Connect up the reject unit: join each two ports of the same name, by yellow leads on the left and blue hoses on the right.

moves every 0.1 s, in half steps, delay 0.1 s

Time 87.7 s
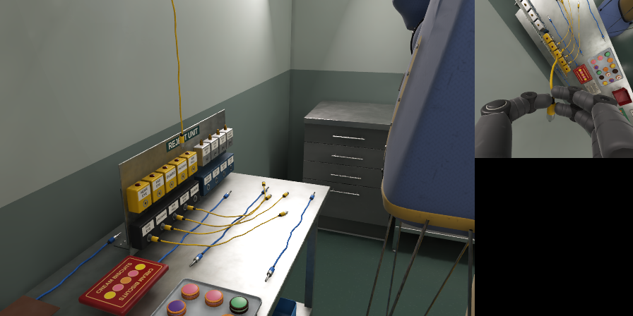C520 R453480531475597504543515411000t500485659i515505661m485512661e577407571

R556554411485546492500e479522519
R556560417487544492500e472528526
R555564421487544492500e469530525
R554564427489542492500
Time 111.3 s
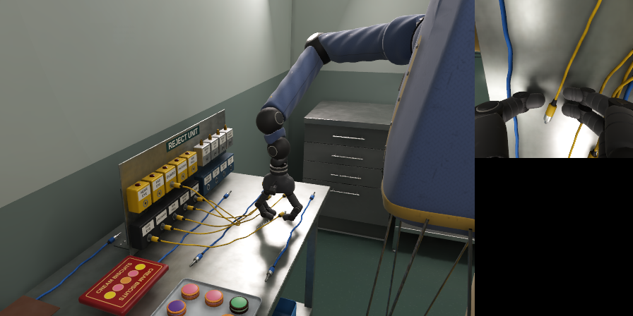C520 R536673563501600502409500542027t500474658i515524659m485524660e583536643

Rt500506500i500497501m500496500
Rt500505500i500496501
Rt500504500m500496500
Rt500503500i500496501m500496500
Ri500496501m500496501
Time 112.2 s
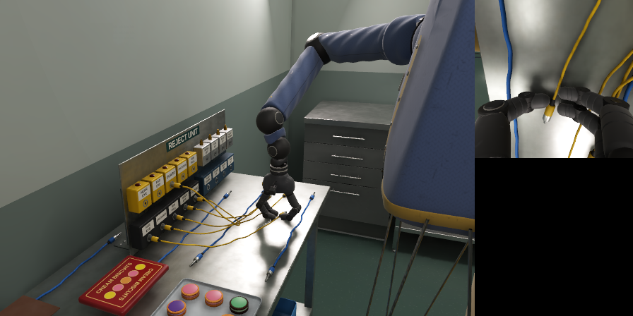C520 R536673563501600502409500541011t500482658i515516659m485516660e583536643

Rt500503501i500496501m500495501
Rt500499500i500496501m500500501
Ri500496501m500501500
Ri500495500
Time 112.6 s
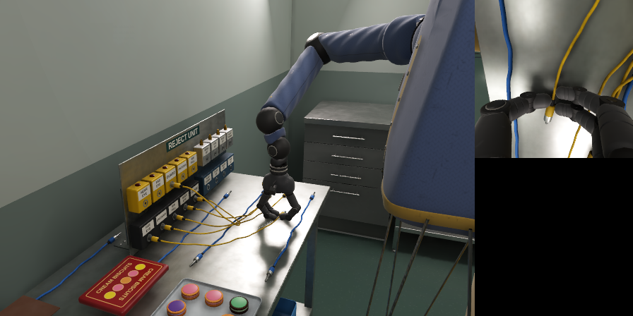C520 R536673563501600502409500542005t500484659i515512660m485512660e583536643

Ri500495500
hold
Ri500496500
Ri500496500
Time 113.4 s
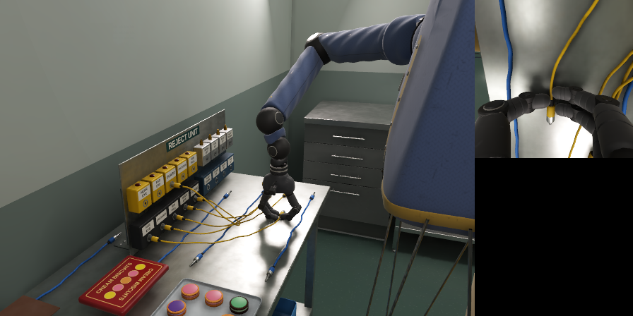C520 R536673563501600502409500541004t500483658i515506659m485513660e583536643

R502490500t500505498i500497499
R502476498m500496498
R502454498t500505498
R501438496i500496498e511462508
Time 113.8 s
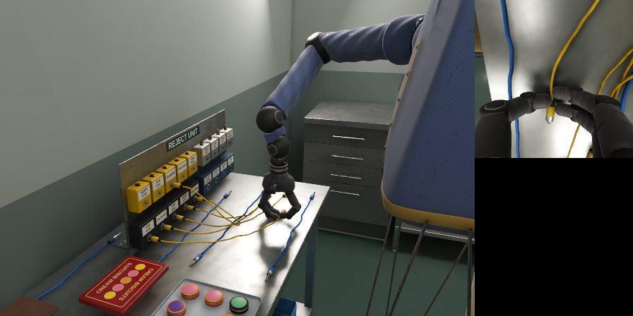C520 R536671563501600502409501541002t500485658i515506660m485512660e583535643

R501440496e507460505
R499450496
R500470498
hold
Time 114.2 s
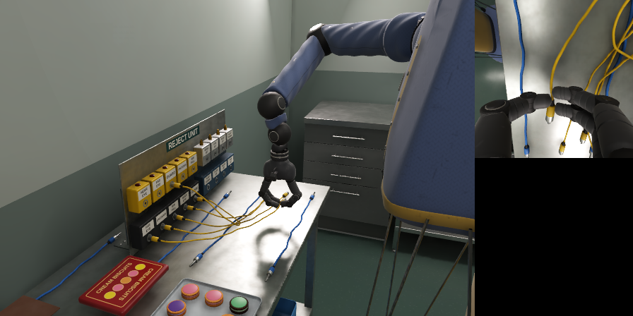C520 R536660563501600502409500542002t500485658i515506660m485512660e585527644

hold
hold
R494474489502492500500t500506497i500496498m500495498
R487446480502484500500t500507496i500495497m500494497
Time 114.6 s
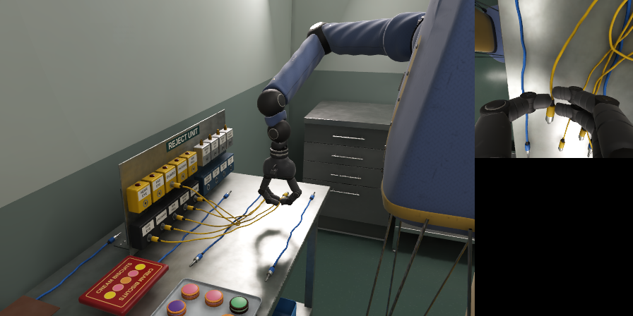C520 R537659563501600502409501541002t500485658i515506660m485512660e585527644

R479414467500476500500i500494497e476450491
R474394461500468500500e474434488
R470382458500464500500m500493497e469424482
R469382456500462498500e469422480
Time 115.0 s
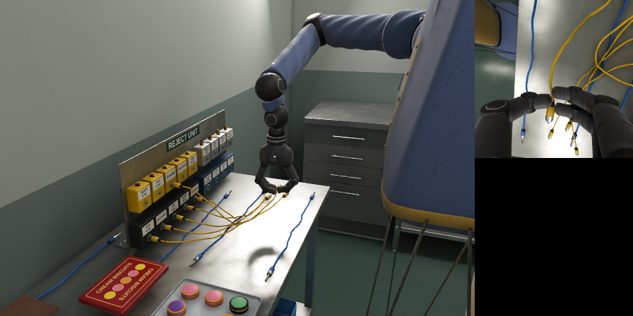C520 R532642558500600502403500525001t500485658i515505659m485512660e579516642

R461382453502460498500e460420474
R452388447502454500500e452422465
R441398442500450500500e449428457
R432408439500448498500e447438455
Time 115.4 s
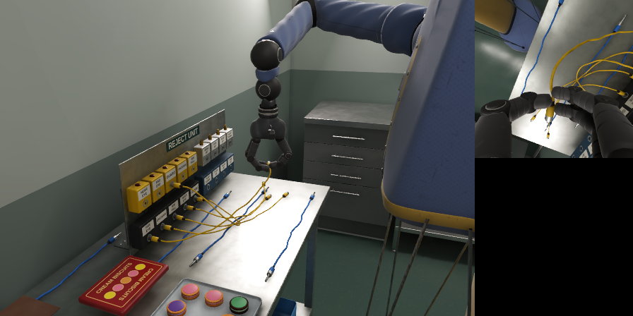C520 R524618548500600503400500495000t500485658i515505659m485511660e569499635

R424412436500442498500e444440450
R420420435500440500500e443444446
R413434432500440500500e441454444
R405448431500440500500e435456433
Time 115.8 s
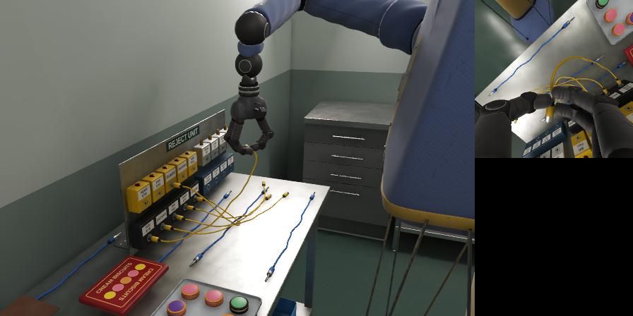C520 R508600535499600503411501455000t500485658i515505659m485511660e556485623

R399474432500442502500e439428416
R396500437500444502500e440422406
R401532448500450502500e438472422
R414564464498458502500e439528446
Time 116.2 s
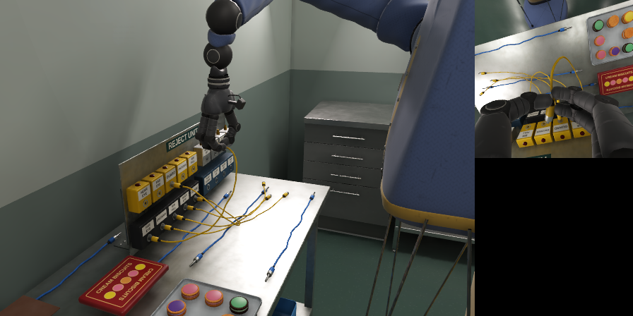C520 R486594521498600503439501421000t500485658i515505659m485511660e541470604

R435590485498468502500e452558475
R454602501499478504500e462570489
R463604508499484504500e467574493
R461596512501488504500e471574496
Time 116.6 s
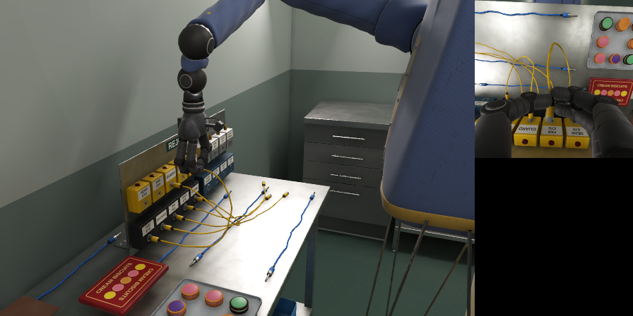C520 R471611517498600502461501408000t500485658i515505659m485511660e529478595

R454580517500492502500e478578503
R448564520500494502500
R454544519
R464526515
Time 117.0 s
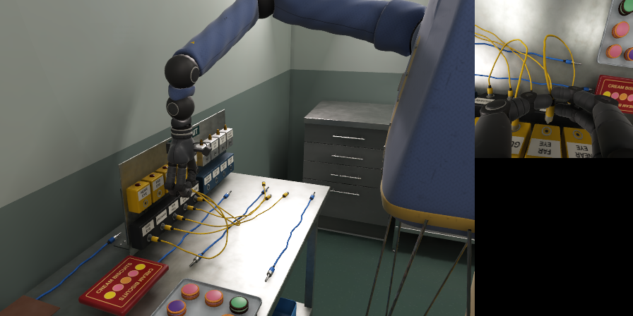C520 R460628520497600501468501405000t500485658i515505659m485511660e524493593

R479512509
R489506506
R494502501
hold
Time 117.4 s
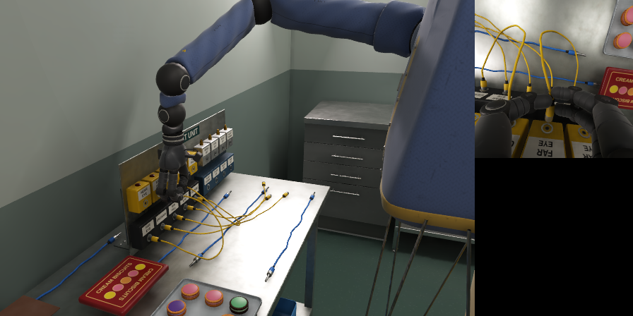C520 R454632523497600502468500405000t500486658i515505659m485511660e522496592

R500498498
hold
hold
hold
R496498501501494504500
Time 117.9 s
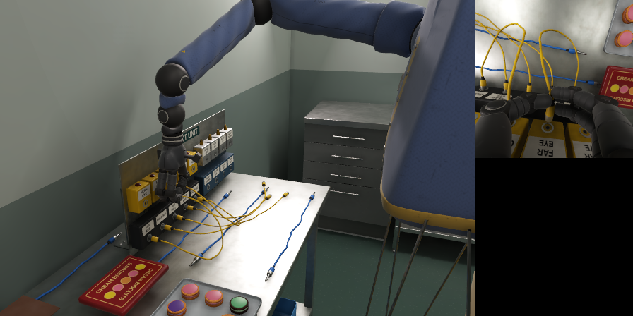C520 R454633523496600502468500405000t500486658i515505659m485511660e522496592

R493498505501490508500
R489498506
R487498506501498504500
R484498502
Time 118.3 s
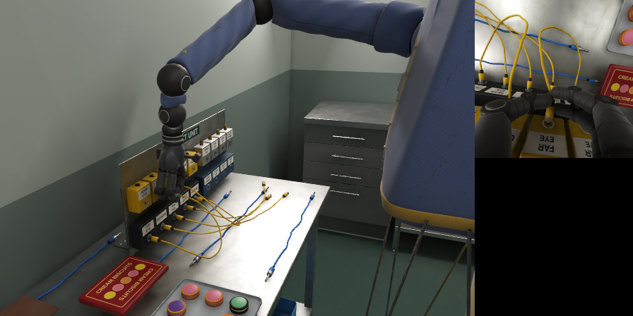C520 R452633525493600502472500404000t500486658i515505659m485512660e523496593

R484496504
R484496504
R482496505e495500493
R486498504
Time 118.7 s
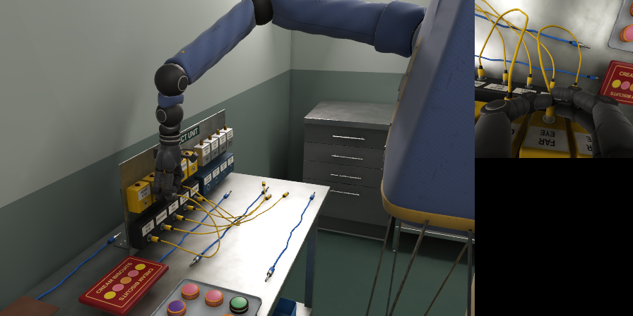C520 R449633526492600502472500404000t500486658i515505659m485512660e523497593

hold
R498498498
R503498495
R505498495
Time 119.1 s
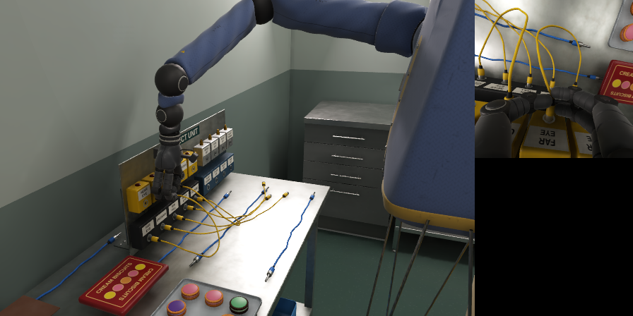C520 R449633526492600502472500404000t500486657i515505659m485512660e522496592

hold
hold
Rt500505497i500497498m500495497
Rt500499499i500506500m500501499
Rt500493501i500515501m500508500
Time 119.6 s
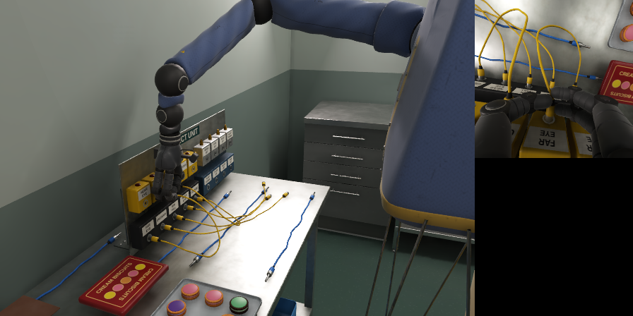C520 R450633526492600502472500404000t500485658i515505659m485512660e523496593

R504494497t500491501i500517501m500511500
R507478495t500491501
R515458492t500496500
R536448483t500499500i500502500e513466506
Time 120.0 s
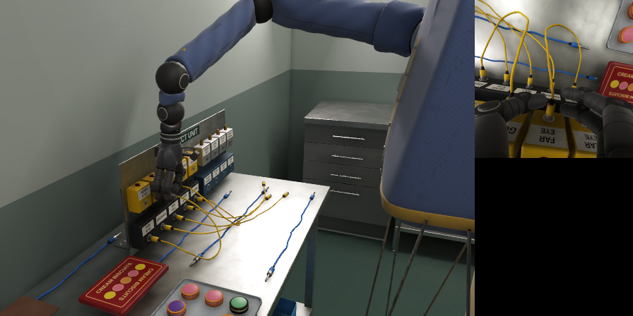C520 R451630525492600502472500404023t500476658i515522660m485522660e523495593

R560450481502502498500
R579460500502508498500
R587474528500516498500
R578490563498526498500e559500568
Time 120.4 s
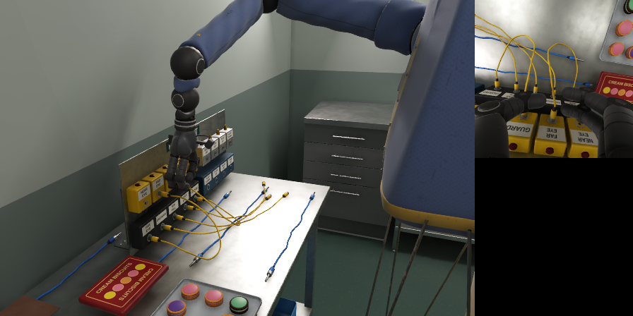C520 R464621525492600503468500405024t500476658i515523660m485523660e528488597

R563506586499530496500e563508573
R559512594499532496500e567514573
R559514596499532496500e571516572
R557512595500532498500e575516570
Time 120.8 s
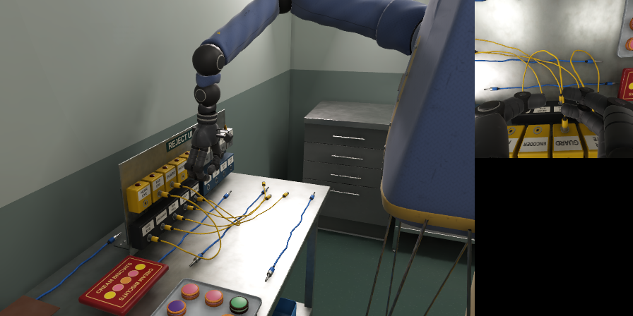C520 R478622543494600503448499415024t500476658i515523660m485523660e542488613

R558510592500530498500e579516567
R558510592502530498500e580518563
R557512595502532498500e582518559
R557516597500532498500e587520558
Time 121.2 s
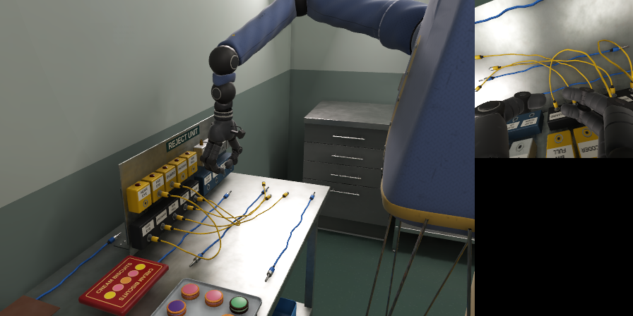C520 R490625564496600504430500429024t500476658i515523660m485523660e559491627

R557518595500532500500e589520554
R556526593500532500500e584530548
R554532589500532498500e579534543
R554538589500532498500e583552542
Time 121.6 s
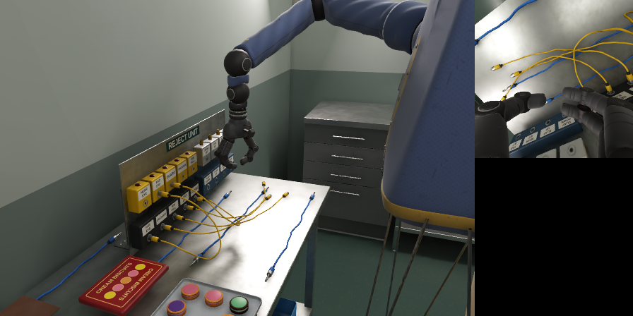C520 R502631585497600503415499448024t500476658i515523660m485523660e578495639

R553542585502530500500e585568540
R553544587502530500500e586558536
R553544587500532500500e579542527
R553544587500532500500e574534521
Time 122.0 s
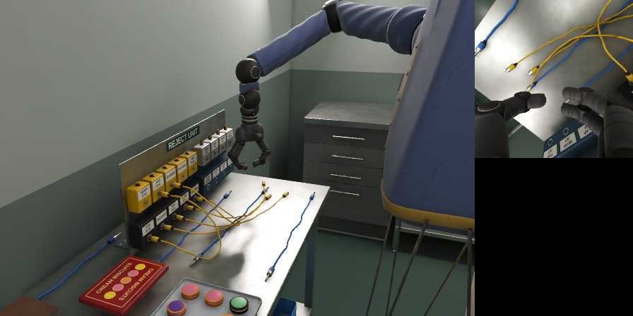C520 R514641605499600503405500469024t500476658i515523660m485523660e597506648

R551546585500532500500e569532518
R548554578500532500500e559536514
R540562563500532500500
R524560539500526500500e525546506
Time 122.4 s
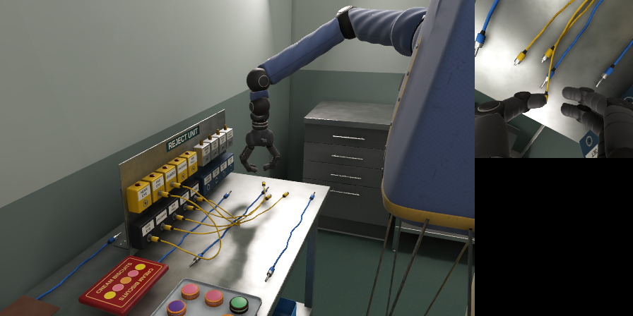C520 R524652623500600502400500493024t500476658i515523660m485523660e612513652

R511548517502518500500e511546504
R504530501502510502500e502534500
R502514498e502520500
R501500496500502502500
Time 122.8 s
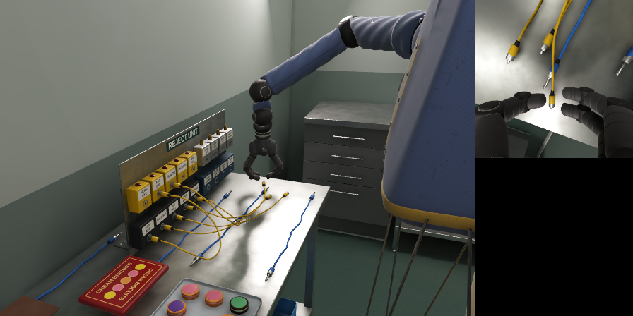C520 R527662627501600503400500505024t500476658i515523660m485523660e615521652

R501498496
R502496498500500500500
hold
R500498500
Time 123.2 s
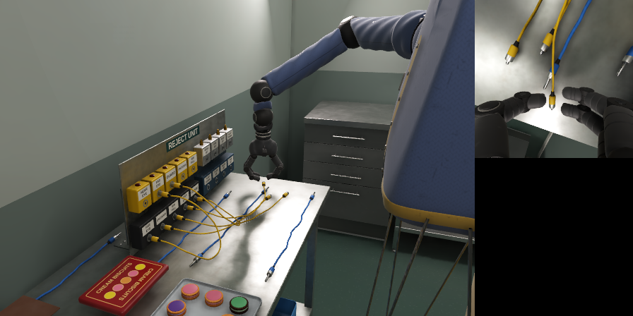C520 R527662627500600502400500505024t500476658i515523660m485523660e615522652

R502510512
R506524525500498500500
R506534529
R506536523
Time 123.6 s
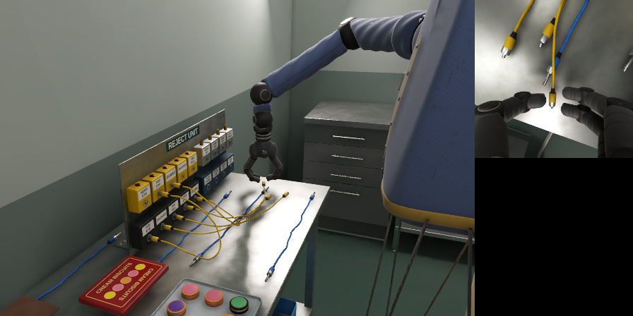C520 R527666631501600502400501504024t500476658i515523660m485523660e615523652

R498530512
R492522501
R481512497
R471500496e469500495
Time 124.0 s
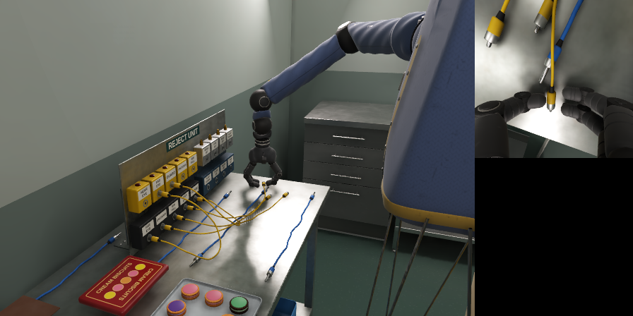C520 R526673633501600502400501504024t500476658i515522660m485523660e614526652

R465496499
R465496499
R471492498
R480484499502498500500
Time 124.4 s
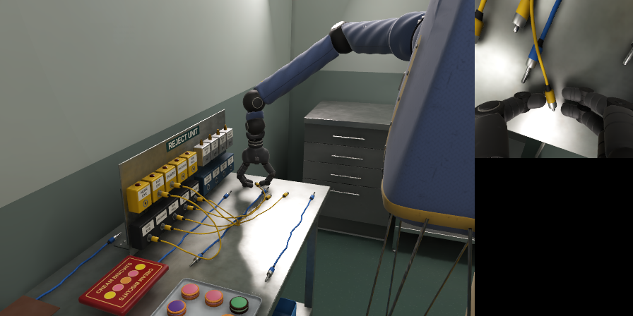C520 R519673634501600502400500504024t500476658i515522660m485523660e607526651

R492468489502494500500
R505454479500492500500
R512454472500488500500
R512464470500486500500
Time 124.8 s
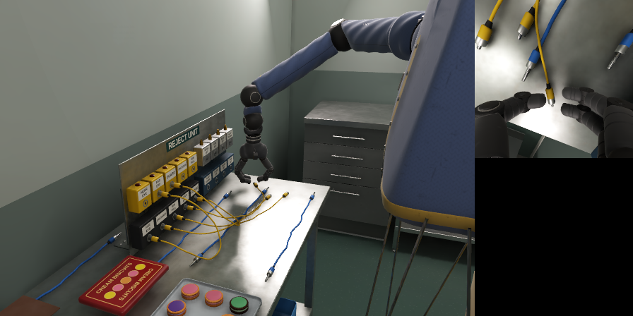C520 R518666631500600503400500500024t500476658i515522660m485523660e607524651

R507478477500490500500
R504488485500494500500e496492501
hold
hold
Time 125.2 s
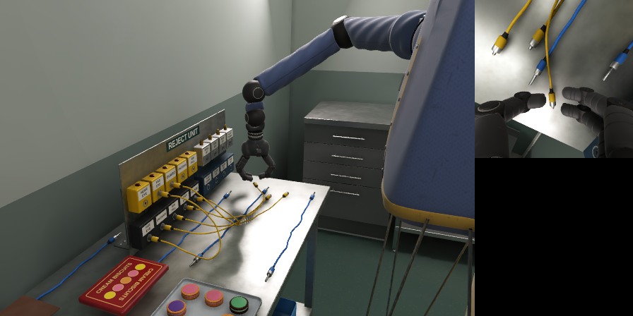C520 R519662627500600503400500493024t500476658i515522660m485523660e608521651

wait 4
R502496498
hold
hold
R505514495500488500500
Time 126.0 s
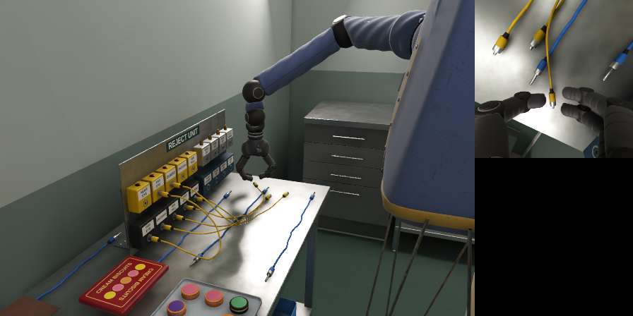C520 R519662627500600503400500493024t500476658i515522660m485523660e608521651

R509530495500478500500
R507538495500480500500
R504534497500486500500
R504530497
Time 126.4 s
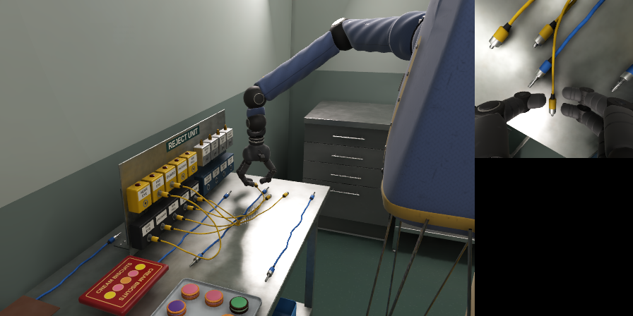C520 R520669627500600502402500480024t500476658i515522660m485523660e607523651

R502524498
R501512496
hold
hold
